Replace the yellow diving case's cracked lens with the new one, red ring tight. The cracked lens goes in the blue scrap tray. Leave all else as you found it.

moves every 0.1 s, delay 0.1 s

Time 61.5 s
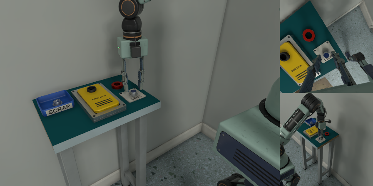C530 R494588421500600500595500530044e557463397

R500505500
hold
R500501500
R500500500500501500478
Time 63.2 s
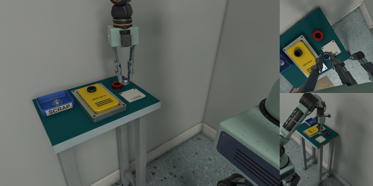C530 R481575420500600500596500529025e553462394

R453499498
R454501498
R459502498
R465504499
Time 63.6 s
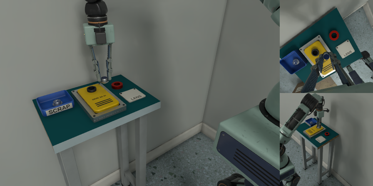C530 R462575419501600500596499529025e539472395

R475506500
R482508500
R490508499
R497506499
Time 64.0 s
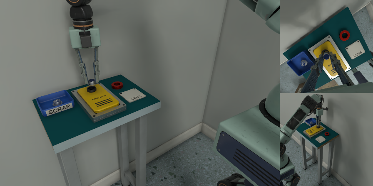C530 R453578419500600500596500529025e532479394

R500502500
hold
hold
R499502501
R499504502
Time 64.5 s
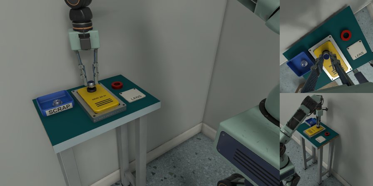C530 R453579419500600500596500529025e532479395

R500505501
R500504500
R500504500
R500504500
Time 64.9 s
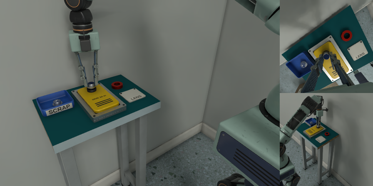C530 R453581420500600500596500529025e531480395

R500503500
R500504500
hold
hold
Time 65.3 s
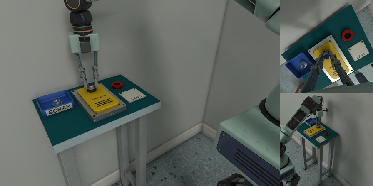C530 R453582420500600500596500529025e531480395

hold
R501500501500500500519
hold
hold
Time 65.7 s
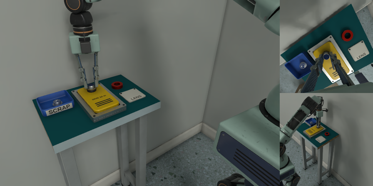C530 R453582420500600500596500529035e531480395

hold
hold
hold
R500496500
R500489500
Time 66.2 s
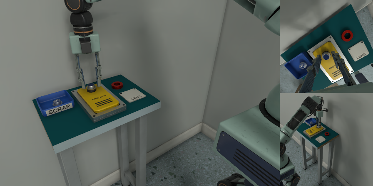C530 R453582420500600500596500529044e531480395

R505484505500499500520
R514483513
R525487522
R534493531
